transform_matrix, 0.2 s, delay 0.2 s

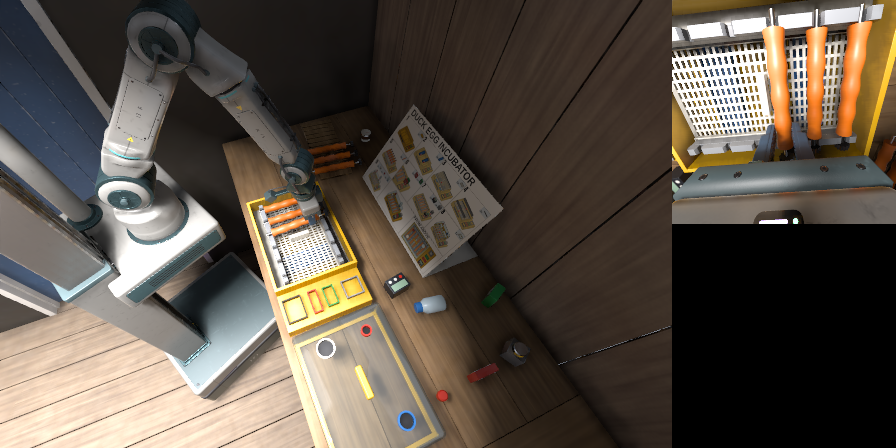R 374 -275 88, 7 -3 -100, 42 91 0, 22. Base. Camera 24 -708 881, 40 38 -83, 69 -73 0
matrix: -0.904 0.421 0.073 0.374 0.420 0.907 -0.031 -0.275 -0.079 0.003 -0.997 0.088; gripper: 0.022
base: 0.000 0.000 0.000

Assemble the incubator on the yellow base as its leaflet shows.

matrix: -0.906 0.422 0.026 0.376 0.422 0.907 -0.016 -0.276 -0.031 -0.003 -1.000 0.077; gripper: 0.013
